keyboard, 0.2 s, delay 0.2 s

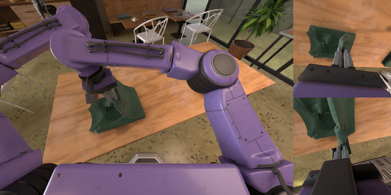R -140 331 236, 14 99 6, 91 -16 39, 6. L -222 330 426, 15 99 7, 91 -16 39, 8. Base. Head 0 54. Camera 591, 0 81 58, 100 0 0

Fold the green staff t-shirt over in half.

R> d13 w3 e2 x1 L> d20 r1 w7 e2 x2 B 1 0 2.0
